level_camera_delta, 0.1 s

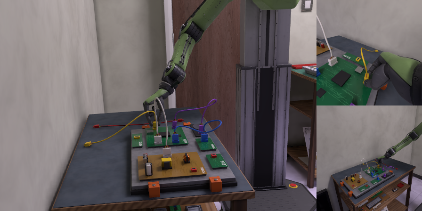R -36 429 1285, 3 92 -39, -98 -6 -21, 5, tips 15 33 124, 17 61 125, 7 45 63, -10 43 56. Base. Camera 1271, -1 27 96, 100 5 0

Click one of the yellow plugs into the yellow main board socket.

R499505502501501500495t499520493i502480492m500500500r500500500 B500500500
